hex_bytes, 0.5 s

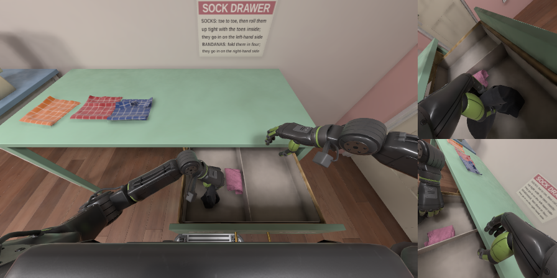R 241 418 287, -10 99 11, -62 -15 77, 42, tips 15 18 125, 21 76 125, 4 75 125, -13 76 122, -27 78 109. L 15 613 208, -10 99 1, -99 -10 0, 11, tips 14 -26 126, 22 -52 126, 1 -51 126, -13 -49 122, -27 -49 109. Base. Head 0 52. Camera 694, 0 79 62, 100 0 0

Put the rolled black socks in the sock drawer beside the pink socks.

8008008008008008008F88008008008008008008008008008008008008008008008016D98CE923805806FFF800800800800800800800800800800800800800800800800800800800800
